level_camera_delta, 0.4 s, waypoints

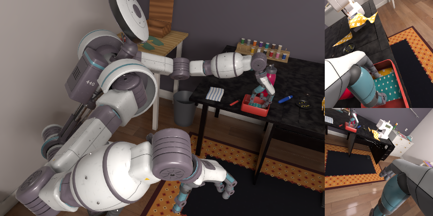R 131 610 473, 0 100 0, 90 0 43, 119, tips 21 -14 152, 30 130 154, 6 130 155. L 593 848 1333, -27 96 5, -95 -27 17, 32, tips 21 -22 153, 22 -94 155, 9 -54 93. Base. Camera 1643, 3 56 83, 100 -5 0

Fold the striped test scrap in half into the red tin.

Rt500500500i500500500 L496440504498489491499t500500500i499500500m500500500 B500500500
